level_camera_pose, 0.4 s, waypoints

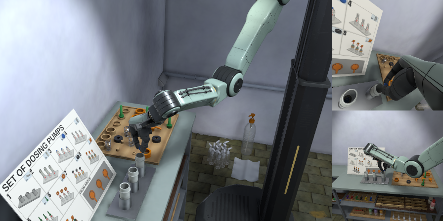R -67 751 1035, 0 100 1, -59 0 81, 2, tips 19 39 148, 22 66 150, 8 54 76, -14 52 68. Camera 883, 2 50 87, 100 -4 0
R483688509500600501441500581002t500500500i500500500m500500500r500500500

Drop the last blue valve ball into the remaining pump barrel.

R483690506500600500441500580000t501511497i502490496m500499500
